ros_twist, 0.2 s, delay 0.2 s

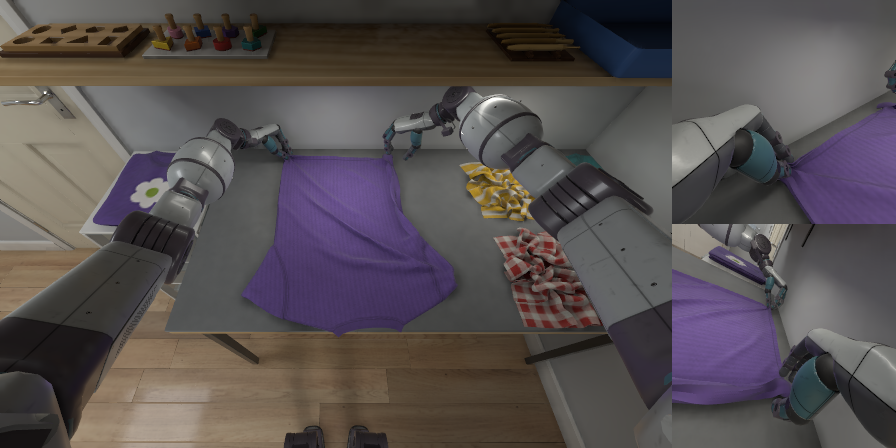R 909 -219 874, 3 10 -99, 46 88 11, 40, tips 21 27 153, 29 88 155, 6 88 155. L 960 187 827, 7 -49 -87, -92 30 -24, 0, tips 19 -48 154, 31 -62 155, 6 -63 156. Base. Head 0 54. Camera 156 0 1487, 58 0 -81, 0 -100 0

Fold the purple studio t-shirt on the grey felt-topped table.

right_twist: {linear: {x: 0.000, y: 0.000, z: 0.000}, angular: {x: 0.00, y: 0.00, z: 0.00}}
right_gripper: {position: 0.040}
right_thumb: {thumb_x: 0.000, thumb_y: 0.000, thumb_z: 0.000}
right_index: {index_x: 0.000, index_y: 0.000, index_z: 0.000}
right_middle: {middle_x: 0.000, middle_y: 0.000, middle_z: 0.000}
left_twist: {linear: {x: 0.000, y: 0.000, z: 0.000}, angular: {x: 0.00, y: 0.00, z: 0.00}}
left_gripper: {position: 0.000}
left_thumb: {thumb_x: 0.003, thumb_y: -0.005, thumb_z: -0.002}
left_index: {index_x: 0.000, index_y: 0.005, index_z: -0.002}
left_middle: {middle_x: 0.000, middle_y: 0.000, middle_z: 0.000}
cmd_vel: {linear: {x: 0.000, y: 0.000}, angular: {z: 0.00}}
head: {pan: 0.00, tilt: 0.00}
